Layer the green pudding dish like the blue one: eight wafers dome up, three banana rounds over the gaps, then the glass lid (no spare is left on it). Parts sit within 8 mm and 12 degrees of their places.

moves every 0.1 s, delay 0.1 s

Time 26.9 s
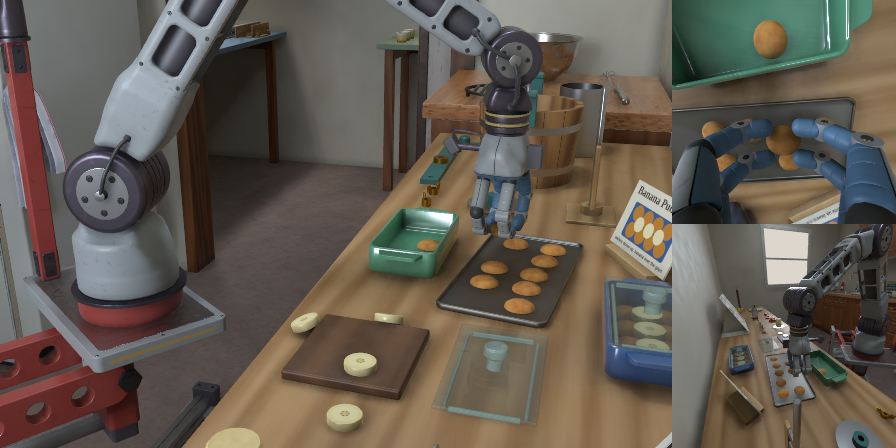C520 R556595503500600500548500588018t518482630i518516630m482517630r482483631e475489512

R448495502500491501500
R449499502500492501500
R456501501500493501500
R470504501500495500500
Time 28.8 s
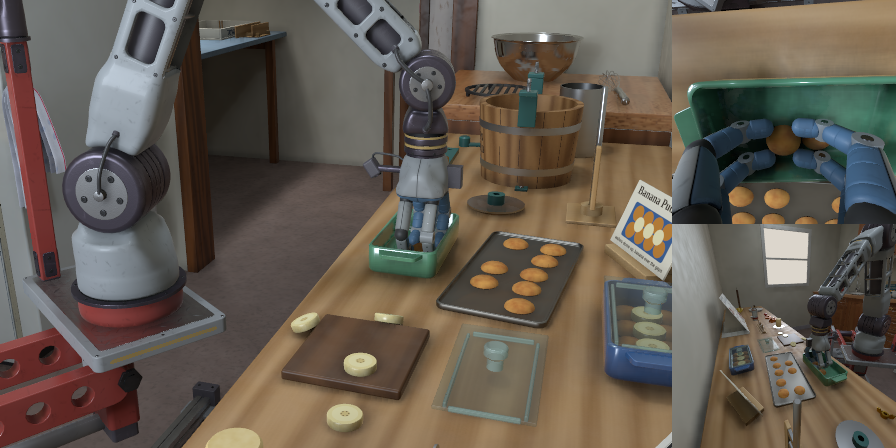C520 R530605504500600500534500594018t518482630i518516630m482517630r482483631e458481513

R505503513
R506500517
R506500518
R506499516
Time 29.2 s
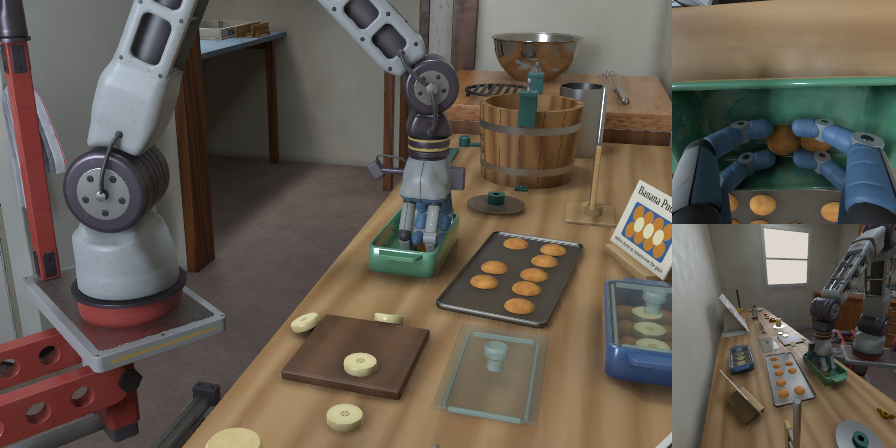C520 R532606509500600500534500594018t518482630i518516630m482517630r482483631e460482514

R505500514
R503500509
R501500503
R498499493
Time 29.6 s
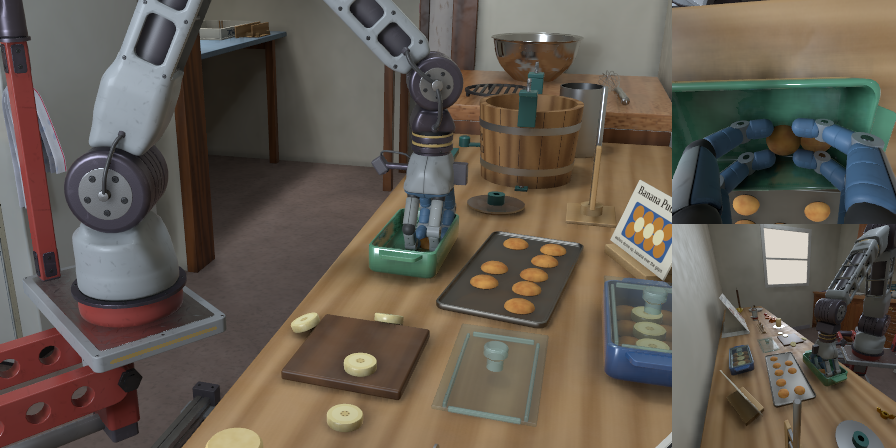C520 R534606514500600500534500594018t518482630i518516630m482517630r482483631e461482516

R495499486
R493499480
R492500479
R493501481
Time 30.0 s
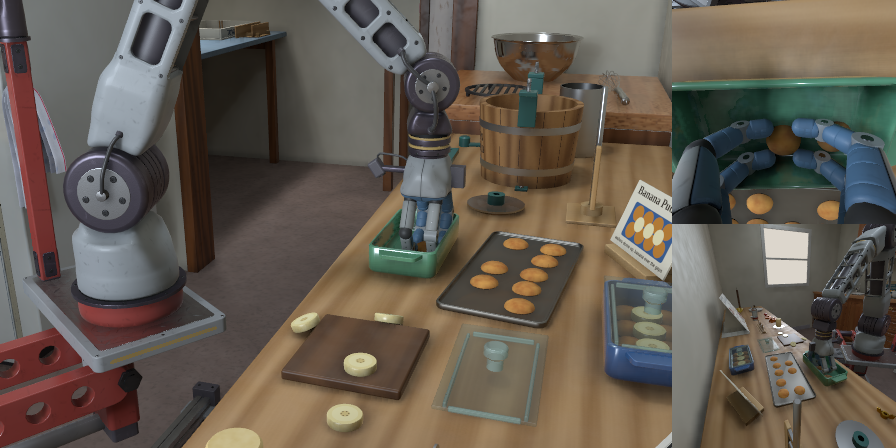C520 R532605508500600500534500594018t518482630i518516630m482517630r482483631e460482515

R495501486
R498501492
hold
hold
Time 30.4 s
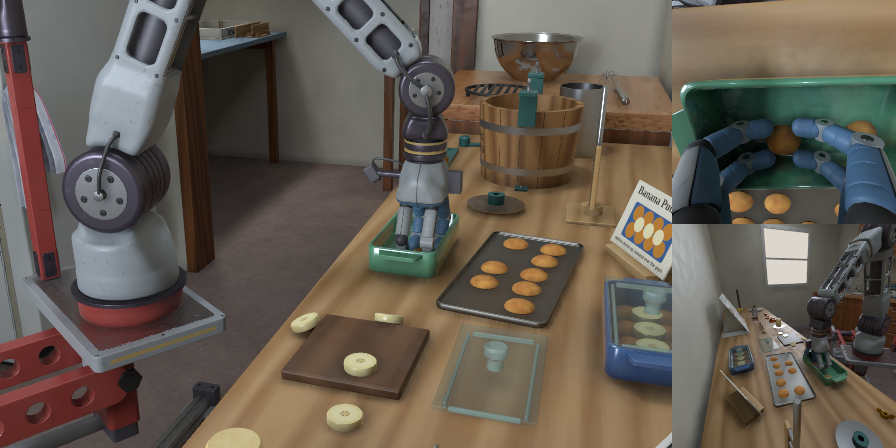C520 R530606503500600500534500594018t518482630i518516630m482517630r482483631e459481512

hold
Ri500499499m500498499
Rt500499500i500501500m500500499r500501500
Ri500503500m500502500r500499500
Rt500498500r500498500
Ri500503500m500502501
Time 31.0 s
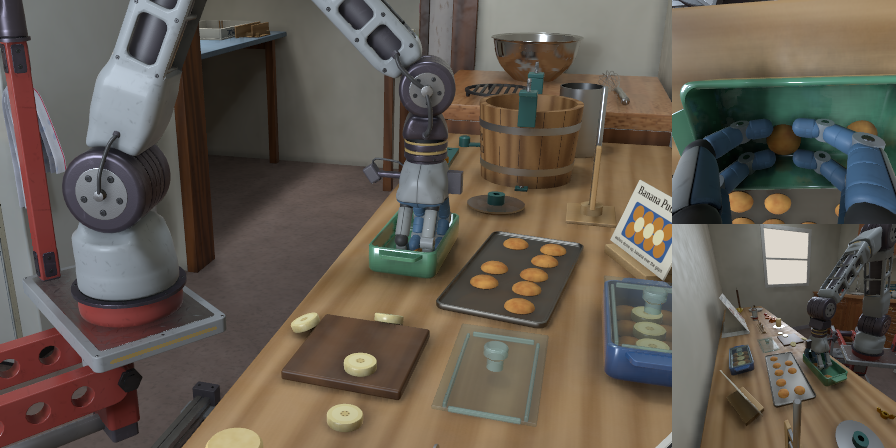C520 R530606503500600500534500594019t518482630i518517630m482517630r482483631e459481512

hold
hold
hold
R499492500
R498482501
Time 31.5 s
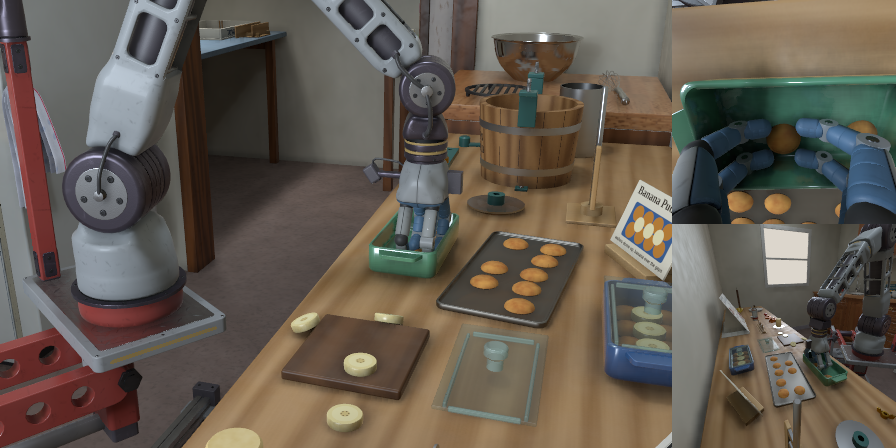C520 R530606503500600500534500594024t518480630i518520630m482519631r482481631e459481512

R498471501
R502468499
R518476490500502500500
R535488480500504501500
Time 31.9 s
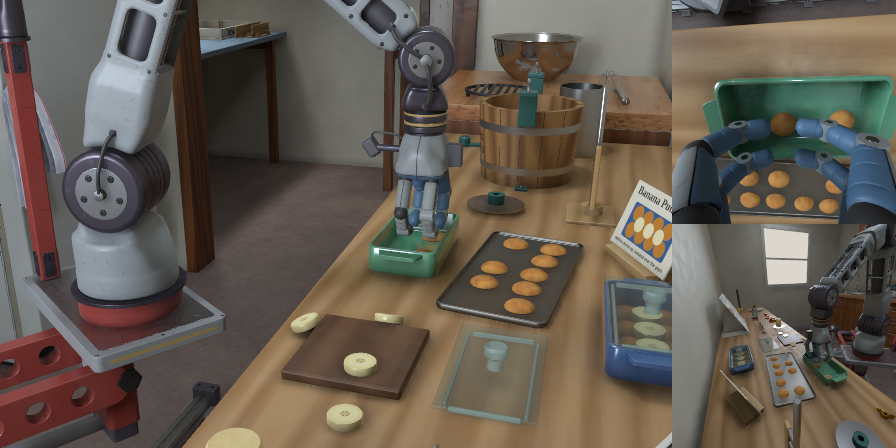C520 R531595503500600500534500594024t518480630i518520630m482519631r482481631e453479513

R546498475500505501500
R546500476500504500500
R539507480500504500500
R529513485
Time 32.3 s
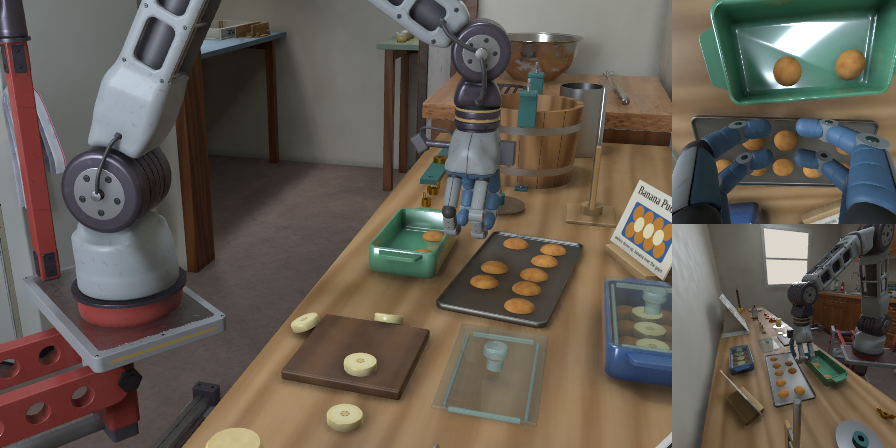C520 R548593494500600500540500592024t518480630i518520630m482519631r482481631e465484509

R515517492500502499500
R505517497
R500511500
hold
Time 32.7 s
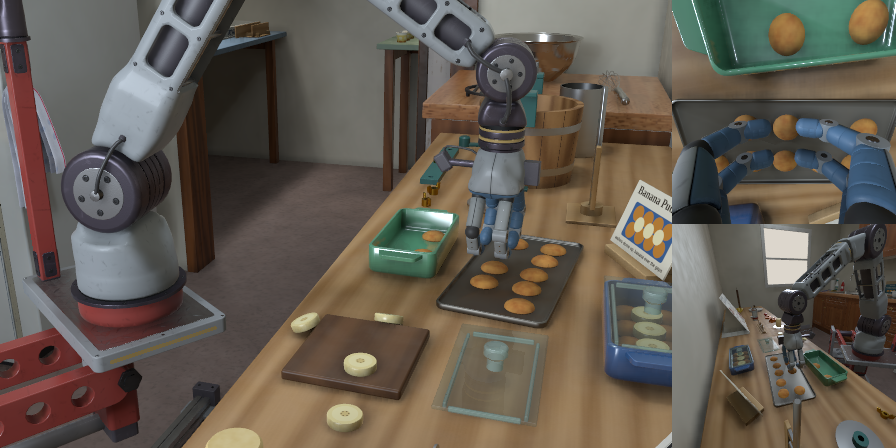C520 R554600491500600500542500591024t518480630i518520630m482519631r482481631e473489507

hold
R500500500
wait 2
R500507502500499500500t500498500i500502500m500503500r500498500
R500514503500498500500
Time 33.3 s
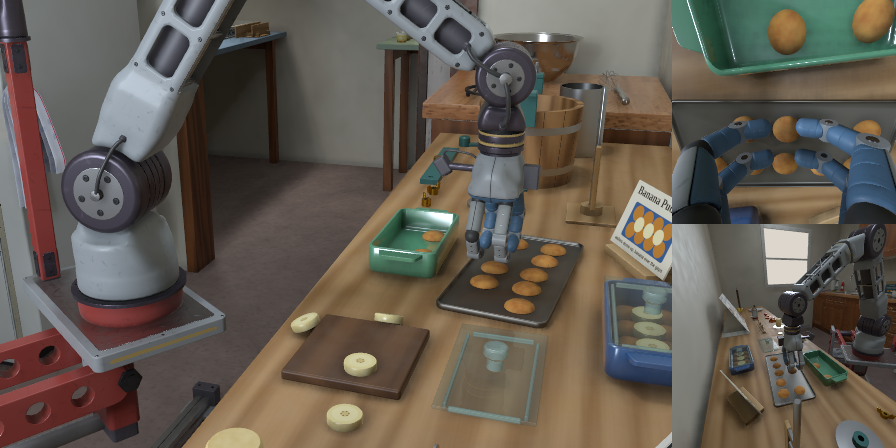C520 R554600491500600500542500591024t518480630i518520630m482519631r482481631e474489507

R500517503r500498500
R500513501
R500509500
hold
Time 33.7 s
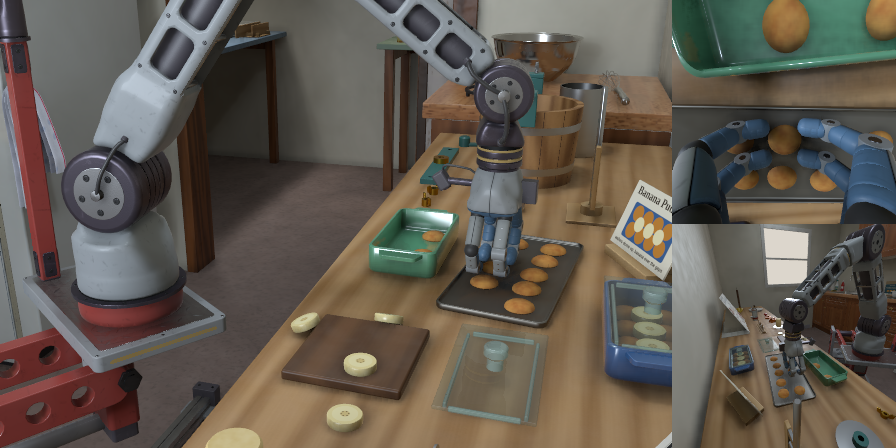C520 R554606492500600500540500591027t518479630i518522630m482522631r482479631e476491506

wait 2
Rt500504500i500497500m500496500r500503500
Rt500506500i500495500m500495500r500505500
Rm500495500
Ri500495500m500495500r500505500
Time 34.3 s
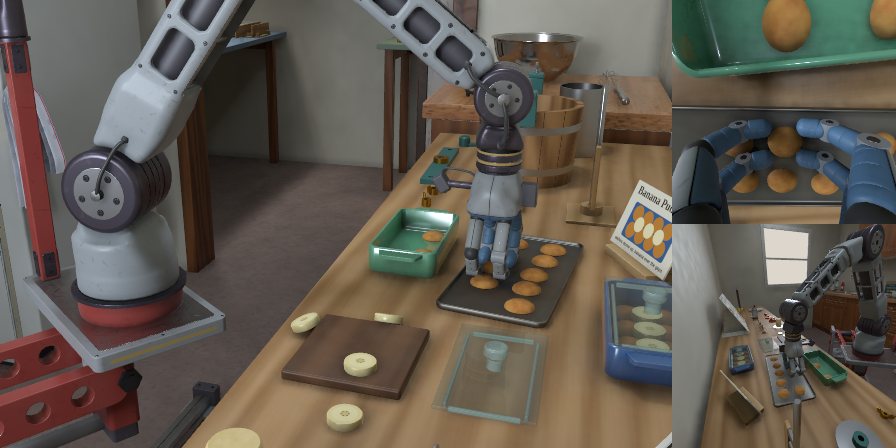C520 R554607491500600500540500591022t518482630i518519630m482519631r482481631e476491506

Rt500497500i500495500m500499500r500501500
Rt500498500i500499500
Rt500500499i500498498m500497498r500503498
hold
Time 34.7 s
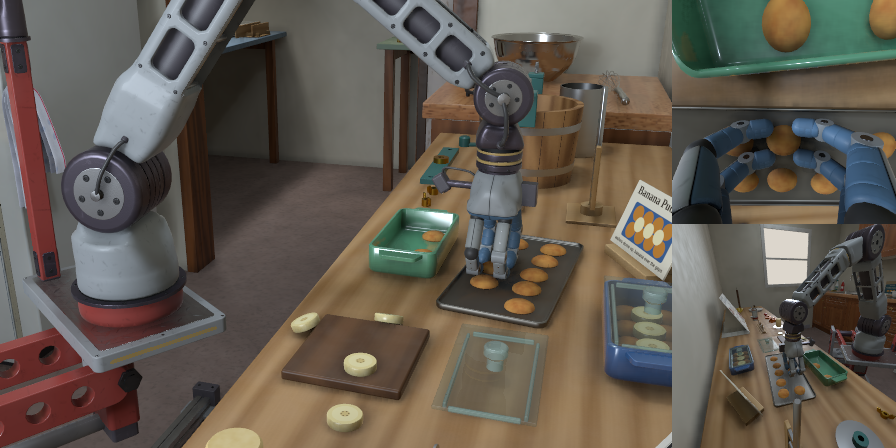C520 R554606491500600500540500591018t518482630i518516631m482517631r482482631e476491506

Ri500499499
hold
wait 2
R500494500
R500488500
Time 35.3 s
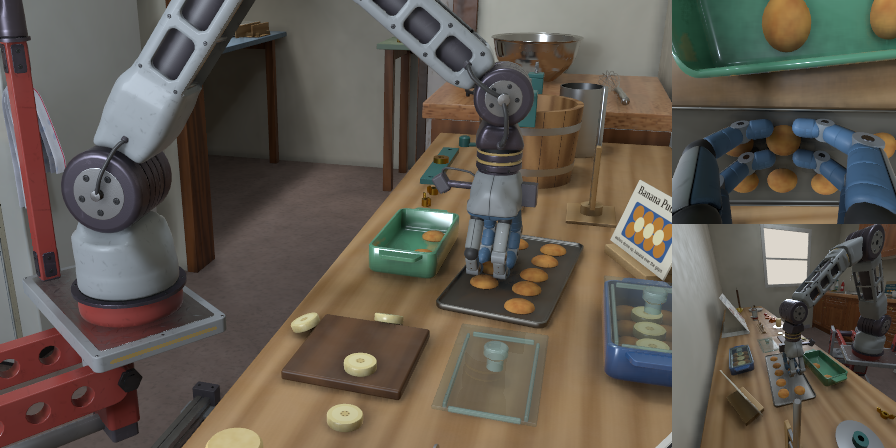C520 R554607491500600500540500591018t519482630i518516630m482517630r482483631e476491506

R500479500
R498474502
R489472511500499500500
R479477521500498500500
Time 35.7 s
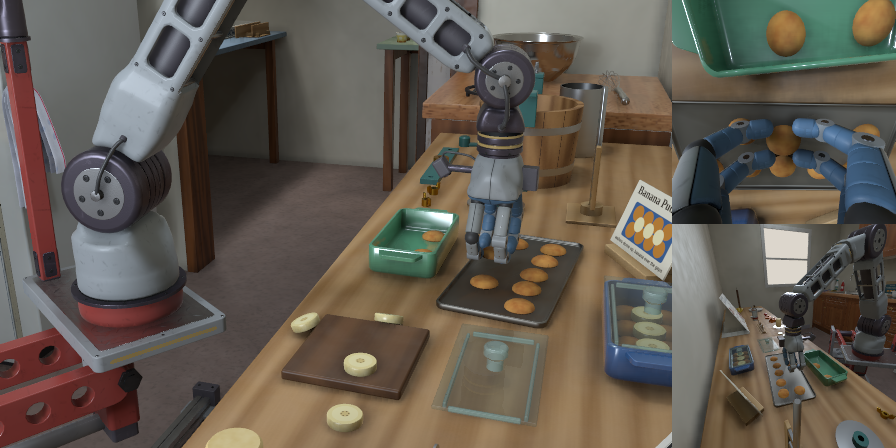C520 R553599492500600500540500591018t519482630i518516630m482517630r482483631e473489507

R470486531500497501500
R465495536500496501500
R465499536500496500500
R469501531500497500500
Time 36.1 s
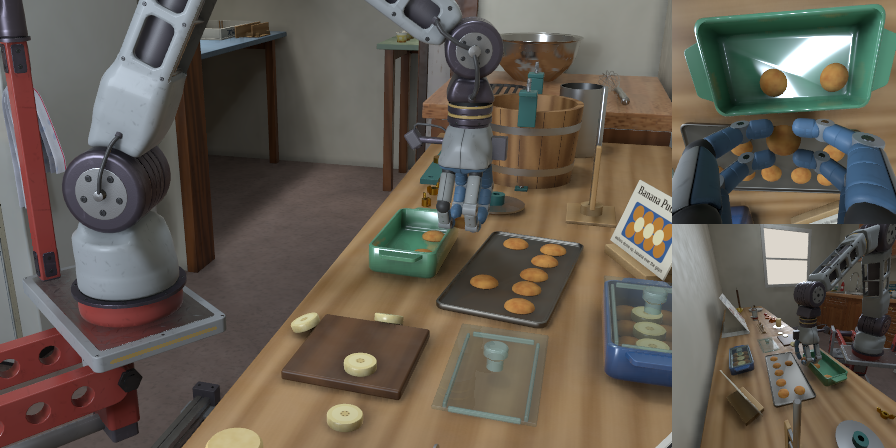C520 R543593503500600500537500593018t519482630i518516630m482517630r482483631e462482512

R479504522
R488507513
R495506505
hold
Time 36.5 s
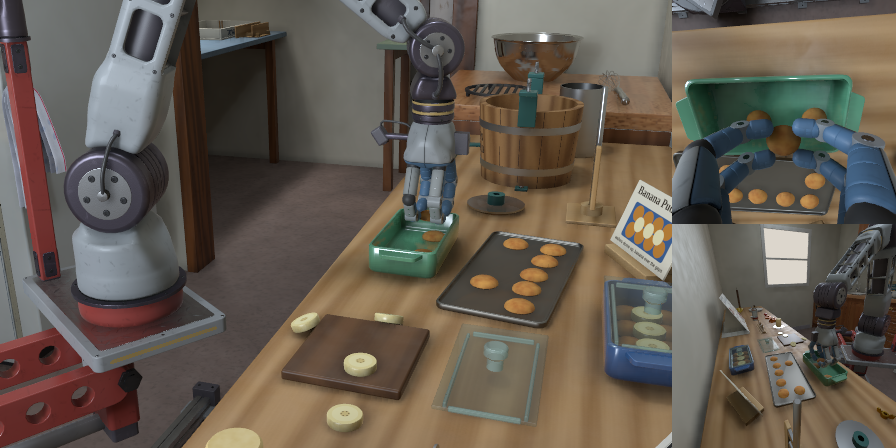C520 R533594512500600500534500594018t519482630i518516630m482517630r482483631e455479516

R500500500500499500500
hold
hold
hold
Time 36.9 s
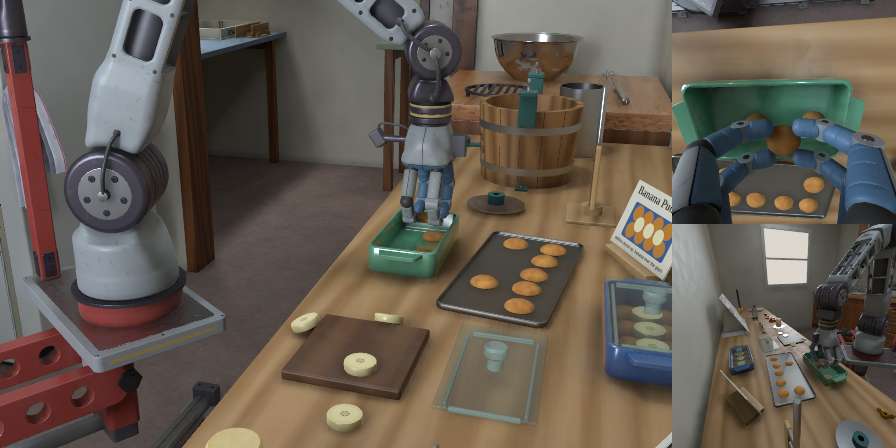C520 R533595513500600500534500594018t519482630i518516630m482517630r482483631e454479516

R501509500
R501518500
R502523500
R501520500500499500500
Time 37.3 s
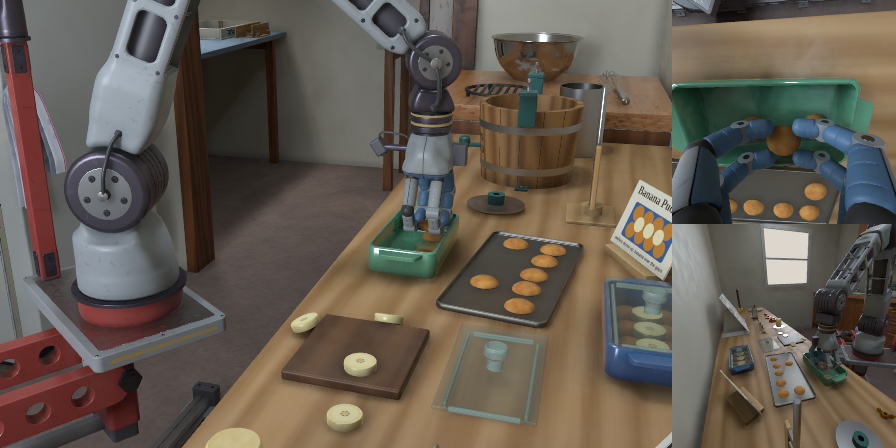C520 R533599513500600500534500594018t519482630i518516630m482517630r482483631e457480516

R501516499
R500512497
R498507492
R496503487
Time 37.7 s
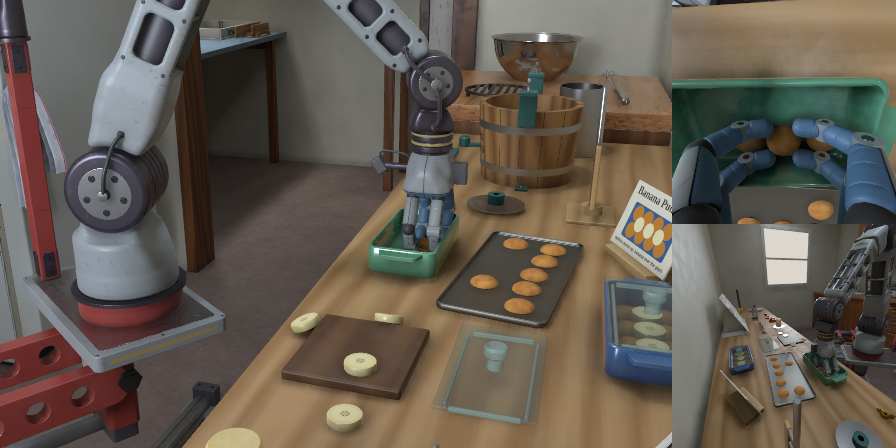C520 R534606512500600500533500594018t519482630i518516630m482517630r482483631e461482516

R494500483
R494500482
R495500484
R495500486
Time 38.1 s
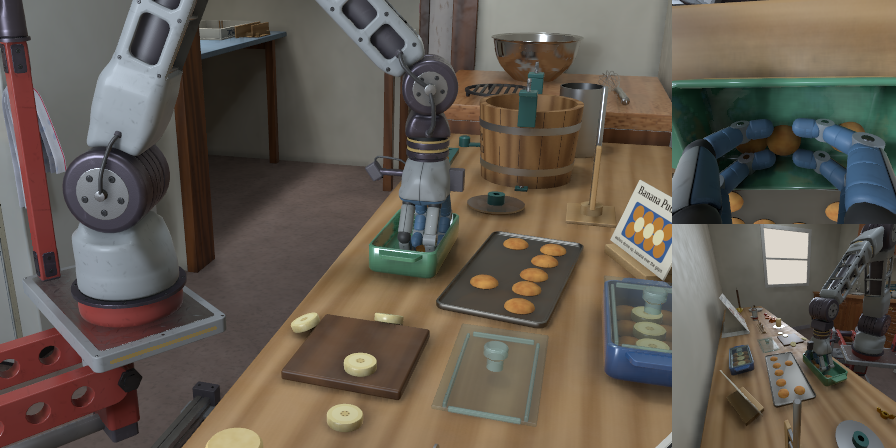C520 R531606505500600500533500594018t519482630i518516630m482517630r482483631e460482513

R497500491
R498499496
R497497502
R493494505
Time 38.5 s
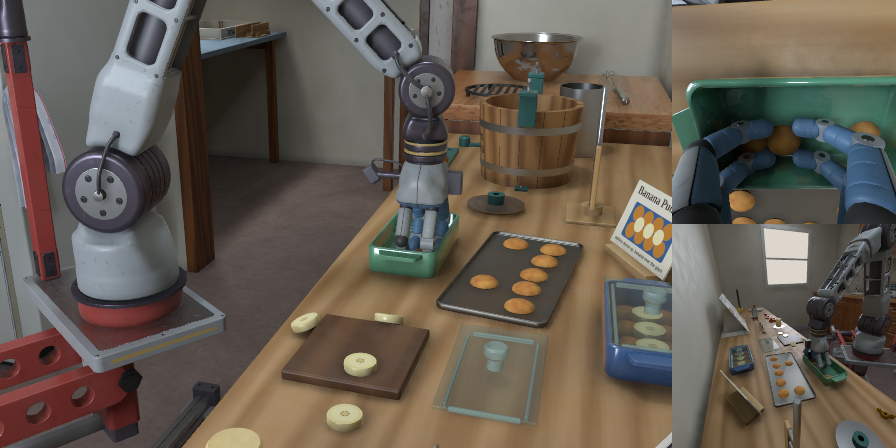C520 R530606502500600500533500594018t519482630i518516630m482517630r482483631e459481512

R486494507
R482497508
R484503507
R490508504
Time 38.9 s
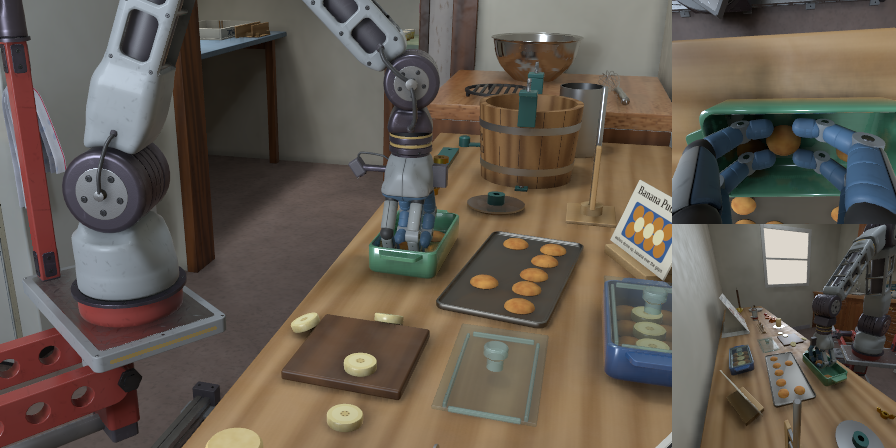C520 R525604505500600500533500594018t519482630i518516630m482517630r482483631e454479513

hold
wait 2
Rm500498499r500502499
Ri500499500m500499500r500501500
Rt500499500i500501500m500501500r500499500
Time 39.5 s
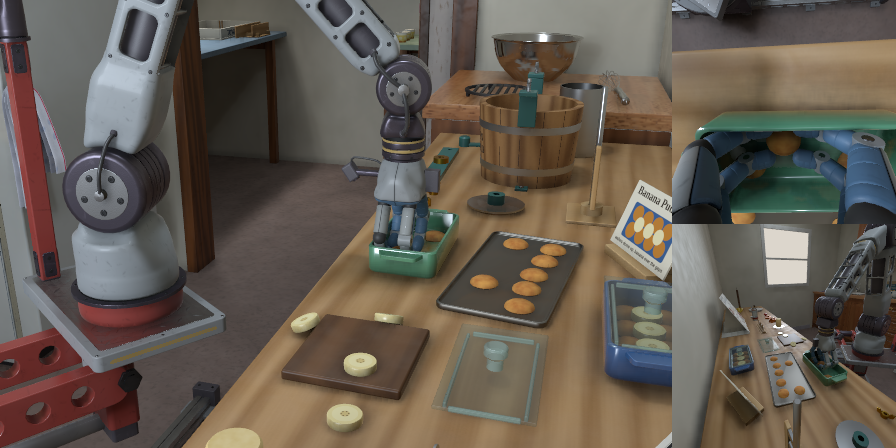C520 R523606506500600500533500594018t519482630i518516630m482517630r482483631e453479514

hold
Rt500498500i500502500m500502500r500498500
Rt500499500i500502500m500502500
Ri500502500
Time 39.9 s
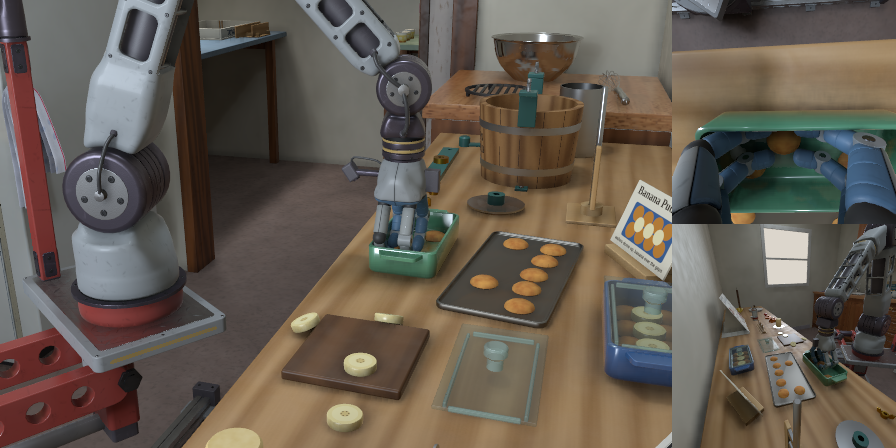C520 R523606506500600500533500594021t519481630i518518630m482518631r482481631e453479514

hold
Rt500500501
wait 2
R501493501
R501484500
R503474499
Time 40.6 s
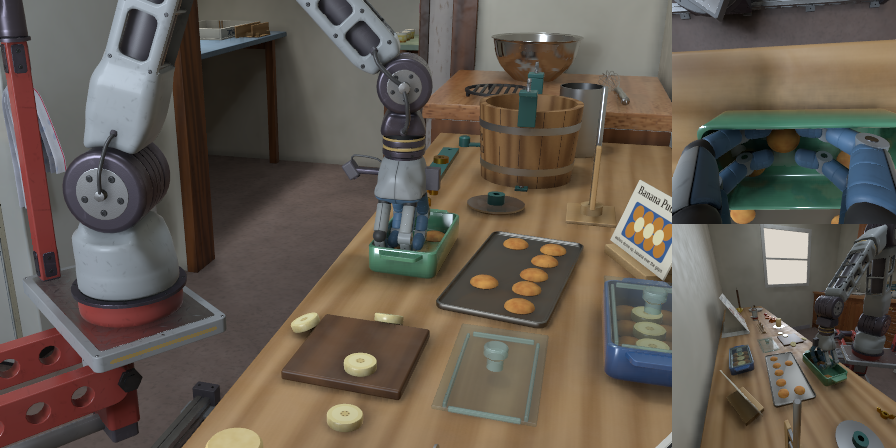C520 R523604506500600500533500594023t519481631i518519630m482519631r482481631e453479514

R506470496
R516475485
R526485473
R533495464
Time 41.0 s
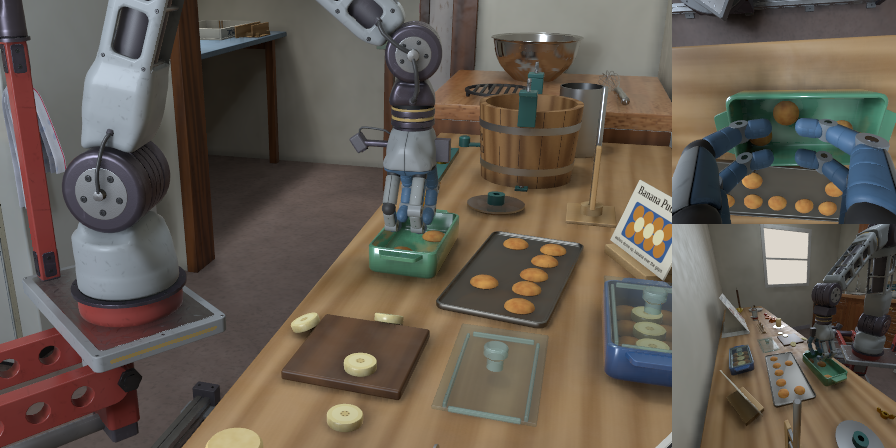C520 R527594502500600500533500594023t519481631i518519630m482519631r482481631e449478514

R535499462
R535501462
R533501464
R527507471
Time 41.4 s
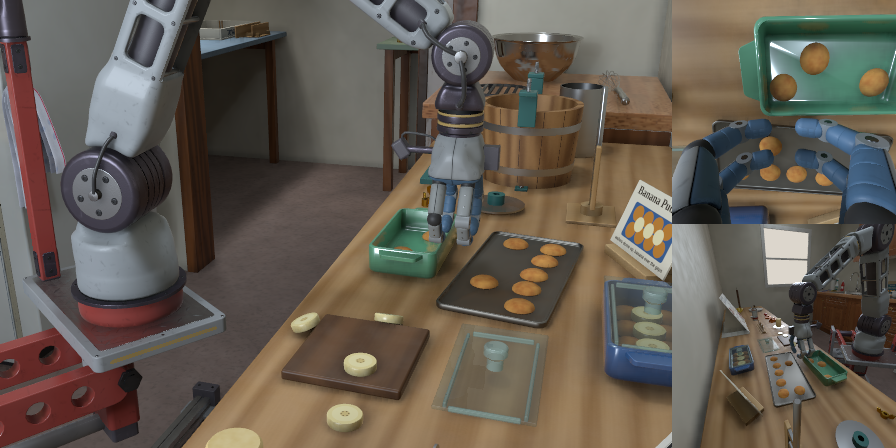C520 R541593487500600500533500594023t519481631i518519630m482519631r482481631e460482508

R520513479
R510517489
R504516496
R500511500
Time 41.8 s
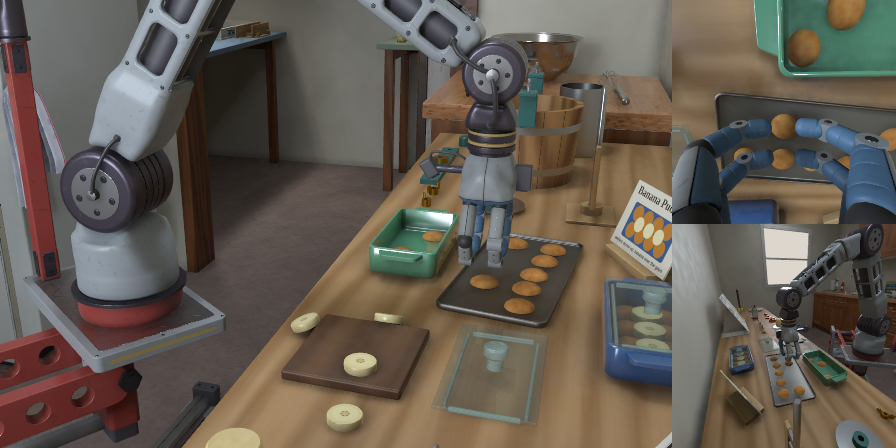C520 R548598479500600500533500594023t519481631i518519630m482519631r482481631e469487503

hold
hold
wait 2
R500507500t500498500i500502500m500502500r500498500
R499514499
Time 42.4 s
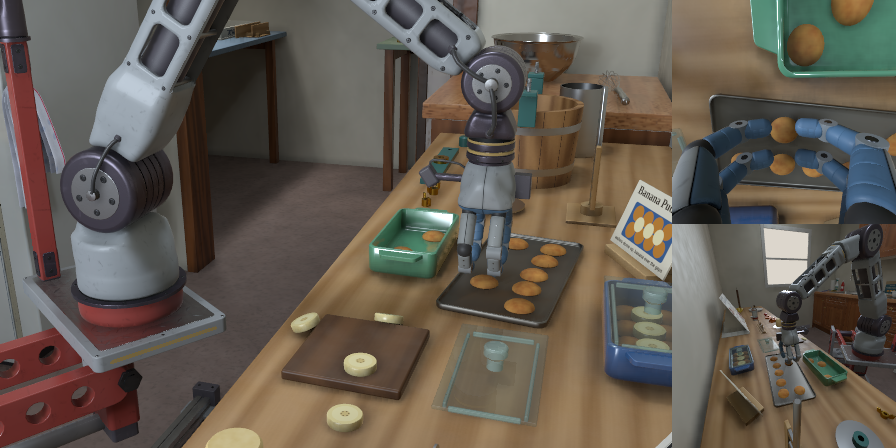C520 R548600480500600500533500594023t519481631i518519630m482519631r482481631e471488502

R499517499m500502500
R499514500i500501500
hold
R500503500
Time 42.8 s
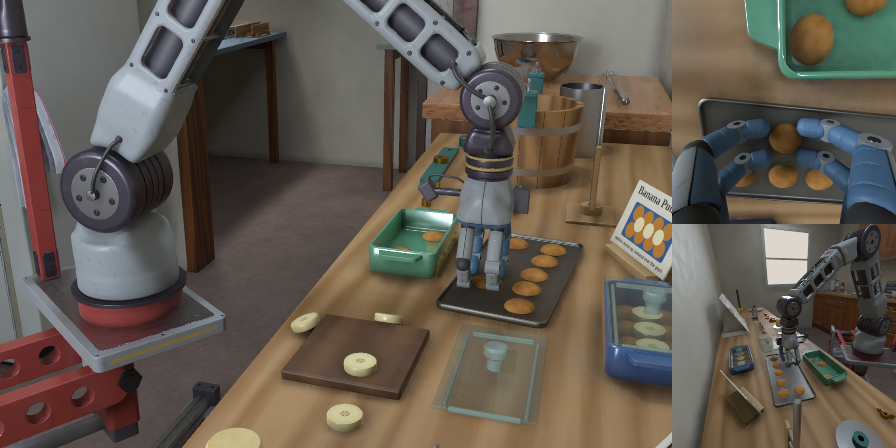C520 R548606479500600500533500594026t519479631i518521630m482521631r482479631e473489502

hold
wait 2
Rt500504500i500497500m500496500r500504500
Rt500505500i500495500m500495500r500505500
Rt500505500m500495500r500505500
